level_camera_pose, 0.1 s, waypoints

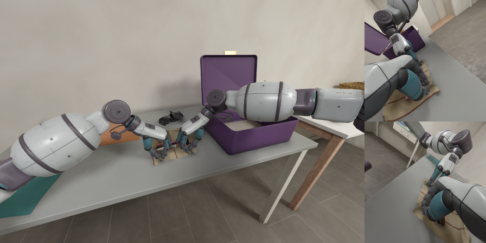R 33 397 489, -9 100 -2, -95 -10 -29, 0, tips 22 53 150, 30 72 153, 6 74 154. L -99 396 441, 7 100 3, -95 8 -29, 3, tips 22 -47 151, 30 -70 154, 6 -72 154. Base. Head -16 28. Camera 1216, 0 47 89, 100 0 0
R508599372491600498405490471000t500500500i500500500m500500500 L475599360507600503405508471003t500500500i500500500m500500500 B500500500 E500500

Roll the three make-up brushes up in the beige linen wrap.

R508601372491600498405491471000t502509498i500490497m500495499 L475600360507600502405508471008t500503502i500499500m500499501
